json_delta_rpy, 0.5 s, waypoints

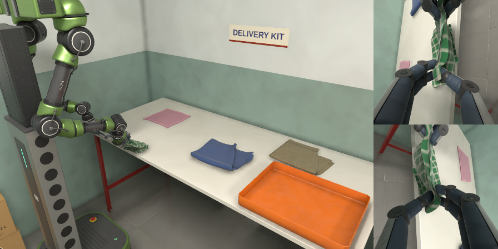R 326 -129 908, 69 48 -55, 62 0 78, 0, tips 0 -11 144, 12 6 146, -12 4 146. L 325 -13 909, 69 -47 -55, -62 -1 -78, 0, tips 0 6 145, 12 -5 148, -12 -5 147. Base. Camera -530 -1392 1704, 67 61 -43, 67 -75 -2

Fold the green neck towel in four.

{"right": {"position": {"x": -4.8, "y": -1.1, "z": 0.7}, "rotation": {"roll": -0.2, "pitch": -0.2, "yaw": 0.0}, "thumb": {"thumb_x": 0.0, "thumb_y": 25.3, "thumb_z": -14.5}, "index": {"index_x": 0.0, "index_y": -17.4, "index_z": -9.6}, "middle": {"middle_x": 0.0, "middle_y": -20.2, "middle_z": -10.8}}, "left": {"position": {"x": -5.4, "y": 2.7, "z": 0.3}, "rotation": {"roll": 0.3, "pitch": -0.1, "yaw": -0.1}, "thumb": {"thumb_x": 0.0, "thumb_y": -27.8, "thumb_z": -17.3}, "index": {"index_x": 0.0, "index_y": 23.8, "index_z": -13.0}, "middle": {"middle_x": 0.0, "middle_y": 23.7, "middle_z": -13.4}}, "base": {"forward": -0.6, "left": -0.3, "turn_left": 0.0}}
